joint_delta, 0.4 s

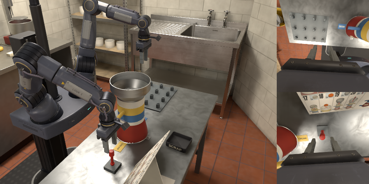R joints 3 37 9 94 -32 55 24, 513 -197 135, 1 0 -100, 1 -100 0, 50. L joints -43 6 -56 95 -15 77 -10, 399 351 316, 0 0 -100, 0 -100 0, 40. Torso joints 494. Base. Camera 977 -809 839, -41 77 -50, 88 47 -1

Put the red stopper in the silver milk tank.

R502532486508486458511500 B500500500
